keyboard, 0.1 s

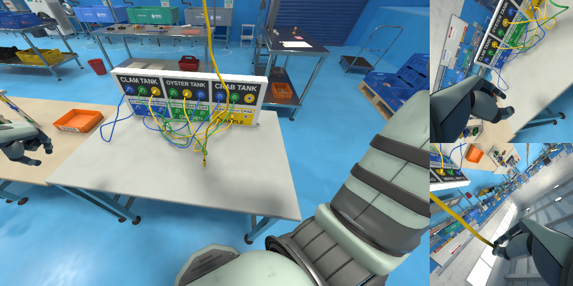R -46 -83 365, 10 2 100, -100 -2 10, 0, tips 7 31 105, 14 44 106, 6 38 53, -9 36 47. L -417 278 207, -20 98 2, -5 1 -100, 11, tips 13 -23 104, 13 -56 105, 6 -36 63, -8 -34 56. Base. Head -22 48. Camera 1360, 0 74 67, 100 0 0

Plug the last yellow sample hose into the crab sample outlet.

-
